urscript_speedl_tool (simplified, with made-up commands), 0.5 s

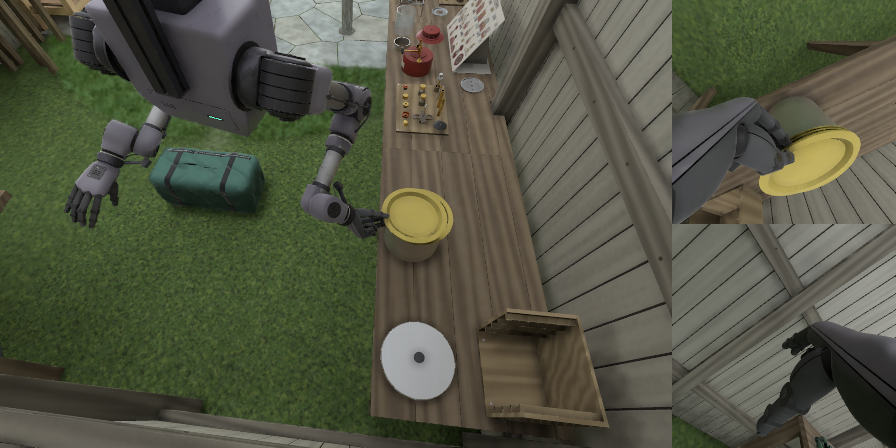R -679 773 502, -36 83 -42, -5 -47 -88, 96, tips 15 -12 123, 26 106 124, 5 106 125, -16 106 122, -40 102 103. L 137 872 538, 98 13 17, 13 -99 0, 0, tips 15 -40 124, 21 -54 125, 5 -54 125, -12 -43 56, -28 -40 51. Base. Camera 1867, -1 86 51, 100 2 0

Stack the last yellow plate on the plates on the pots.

right: speedl(in_tool([0.000, 0.000, 0.000, 0.00, 0.00, 0.00]), a=5)
right: rq_move(0)
right: set_thumb([0.000, 0.000, 0.000])
right: set_index([0.000, 0.000, 0.000])
right: set_middle([0.000, 0.000, 0.000])
right: set_ring([0.000, 0.000, 0.000])
right: set_little([0.000, 0.000, 0.000])
left: speedl(in_tool([0.000, 0.000, 0.000, 0.00, 0.00, 0.00]), a=5)
left: rq_move(213)
left: set_thumb([-0.001, 0.017, 0.001])
left: set_index([0.002, -0.016, 0.000])
left: set_middle([0.000, -0.016, 0.001])
left: set_ring([0.000, 0.002, 0.010])
left: set_little([0.002, 0.004, 0.010])
set_base([0.000, 0.000, 0.000])
